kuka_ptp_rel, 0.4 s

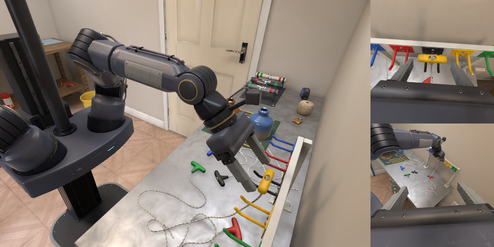R joints -8 -51 -11 114 19 66 107, 246 -245 474, 74 56 -38, 68 -63 38, 110. L joints -49 68 -73 58 46 41 -6, 736 43 273, 72 0 -70, -1 -100 -1, 83. Torso joints 515. Base. Camera 777 -297 601, -46 69 -56, 83 56 2

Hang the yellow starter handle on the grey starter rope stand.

L: PTP_REL {A1 -11.53, A2 -6.54, A3 -2.71, A4 14.57, A5 -2.35, A6 -2.47, A7 -2.34}
